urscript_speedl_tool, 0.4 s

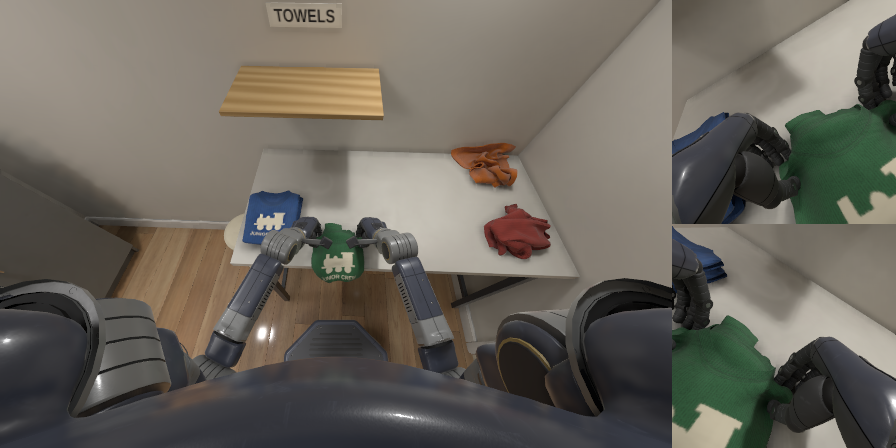R 83 678 335, -21 98 4, -6 -5 100, 19, tips 16 27 124, 21 58 125, 4 62 126, -13 64 121, -28 63 109. L -63 677 336, 21 98 3, -9 5 -99, 21, tips 15 -26 125, 21 -62 126, 4 -63 125, -12 -62 122, -28 -64 109. Base. Head 0 60. Camera 696, 0 87 50, 100 0 0

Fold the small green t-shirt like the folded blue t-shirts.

speedl(in_tool([0.000, -0.006, 0.000, 0.00, 0.00, 0.00]), a=5) # right
rq_move(249) # right
set_thumb([0.001, 0.013, 0.001]) # right
set_index([-0.001, -0.016, -0.001]) # right
set_middle([0.000, -0.017, 0.000]) # right
set_ring([0.000, -0.013, 0.000]) # right
set_little([0.001, -0.015, 0.000]) # right
speedl(in_tool([-0.001, 0.004, -0.001, 0.00, 0.00, 0.00]), a=5) # left
rq_move(240) # left
set_thumb([-0.001, -0.012, 0.001]) # left
set_index([0.000, 0.016, 0.001]) # left
set_middle([0.000, 0.016, 0.001]) # left
set_ring([0.000, 0.018, 0.000]) # left
set_little([0.000, 0.015, 0.000]) # left
set_base([0.000, 0.000, 0.000])
set_head([0.00, 0.00])
